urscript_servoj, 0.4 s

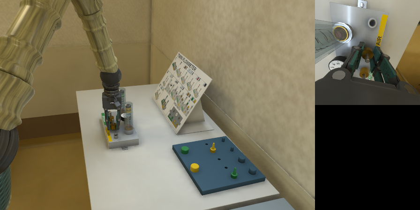R joints 134 -16 16 105 -1 -27 157, 682 30 65, 0 0 -100, -73 68 0, 27. Torso joints 691. Base. Camera -102 -822 743, 71 54 -45, 62 -78 3
servoj([2.3369, -0.2814, 0.2725, 1.8296, -0.0232, -0.4738, 2.7333])
rq_move(194)
set_torso([0.691])
set_base([0.000, 0.000, 0.0000])

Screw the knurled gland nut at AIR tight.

servoj([2.3354, -0.2836, 0.2724, 1.8289, -0.0211, -0.4727, 2.7347])
rq_move(167)
